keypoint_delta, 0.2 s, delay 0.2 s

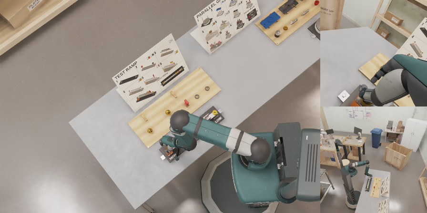R -140 2283 522, -17 97 -18, -77 -2 63, 7, tips 30 36 120, 14 74 126, 7 43 74. Base. Camera 2363, -7 95 32, 100 8 0

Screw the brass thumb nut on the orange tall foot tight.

R512504491529502487484502519t479476504i500500500m500500500 B499500500
